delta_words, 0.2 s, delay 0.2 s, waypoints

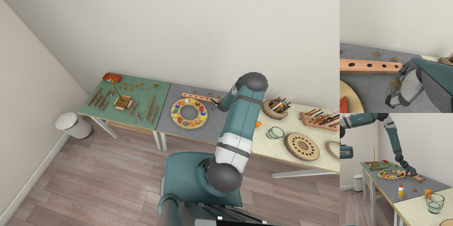R 396 838 598, -23 94 26, 75 0 66, 18, tips 17 20 107, 18 62 108, 6 45 65. Base. Camera 873, 0 85 53, 100 0 0

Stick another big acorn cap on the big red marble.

R left 48 up 13 away 12 ccw 5 close 4t499502499i500496498m500500500 B500500500
